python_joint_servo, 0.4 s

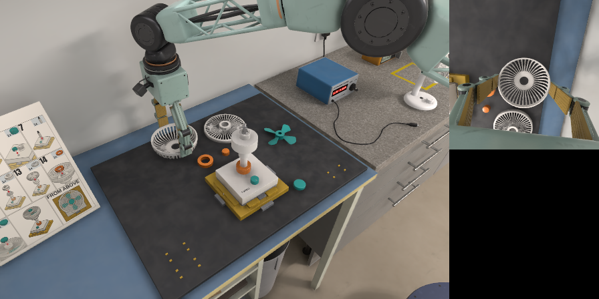R joints 59 65 43 0 72 122, 575 -921 51, 0 0 -100, -3 -100 0, 138. Torso joints 53. Camera 850 -235 689, -40 -60 -69, -82 57 -2
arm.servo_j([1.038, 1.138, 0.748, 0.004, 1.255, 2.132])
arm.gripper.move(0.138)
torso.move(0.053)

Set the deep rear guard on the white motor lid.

arm.servo_j([1.031, 1.104, 0.783, 0.004, 1.253, 2.139])
arm.gripper.move(0.134)
